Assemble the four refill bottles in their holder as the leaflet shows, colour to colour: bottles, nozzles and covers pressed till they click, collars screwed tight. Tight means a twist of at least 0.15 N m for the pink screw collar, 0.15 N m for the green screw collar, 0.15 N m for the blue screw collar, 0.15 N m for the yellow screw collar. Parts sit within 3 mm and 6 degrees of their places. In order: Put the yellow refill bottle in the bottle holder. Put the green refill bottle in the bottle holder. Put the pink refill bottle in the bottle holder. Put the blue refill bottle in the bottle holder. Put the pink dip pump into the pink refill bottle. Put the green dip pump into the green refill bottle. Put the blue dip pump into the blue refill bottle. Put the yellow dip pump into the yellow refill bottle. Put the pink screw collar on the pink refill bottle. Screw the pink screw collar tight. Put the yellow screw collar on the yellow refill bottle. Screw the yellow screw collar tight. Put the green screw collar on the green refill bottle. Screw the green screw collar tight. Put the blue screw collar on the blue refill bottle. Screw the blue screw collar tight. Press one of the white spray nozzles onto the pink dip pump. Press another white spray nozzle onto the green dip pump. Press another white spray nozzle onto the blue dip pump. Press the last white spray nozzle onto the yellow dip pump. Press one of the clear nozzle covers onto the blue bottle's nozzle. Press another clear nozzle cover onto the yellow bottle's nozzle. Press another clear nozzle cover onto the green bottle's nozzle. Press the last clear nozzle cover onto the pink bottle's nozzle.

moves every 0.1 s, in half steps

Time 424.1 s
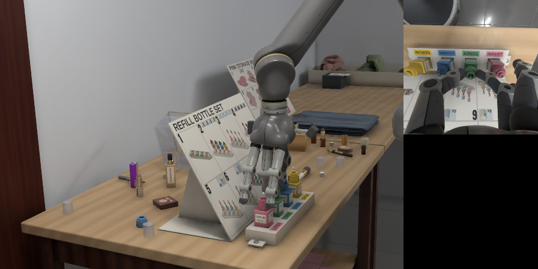C513 R536611572500600500442500418021t500477675i530598675m500521678r470605671e603472593

R498498501500592500500t500510497i500500499m500484494r500498501
R498498501500558500500t500501500i500504499m500498500r500503499
R498500501500528500500t500499500i500504499m500501500
Rt500498500m500503500r500502499
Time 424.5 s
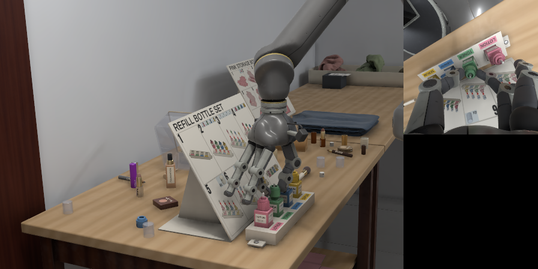C513 R536611572500600499416500446024t500475676i530601674m500522678r470608671e605473588

Rt500497499m500504499
Rt500495499i500505497m500507500r500504497
Rt500494499i500513491r500509493
Rt500496500i500514491r500510493
